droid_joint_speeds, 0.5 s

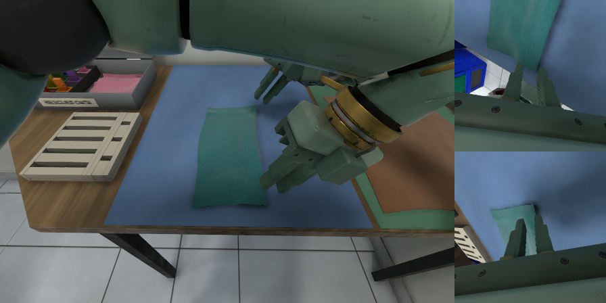R joints 116 28 -71 77 -111 101 22, 694 -84 50, 5 47 -88, -6 -88 -48, 14. L joints 146 -18 -99 79 -109 135 46, 459 -73 51, -1 46 -89, 7 -88 -46, 22. Torso joints 38. Base. Head 0 49. Camera 307 0 296, 66 0 -75, 0 -100 0

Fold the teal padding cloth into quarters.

[0.14, 0.05, -0.03, 0.26, -0.11, 0.22, 0.66, 0.78, -0.19, 0.58, 0.36, 0.63, -0.14, -0.08, 0.78, 0.76, -0.003, 0.000, 0.000, 0.000, 0.00, 0.00]
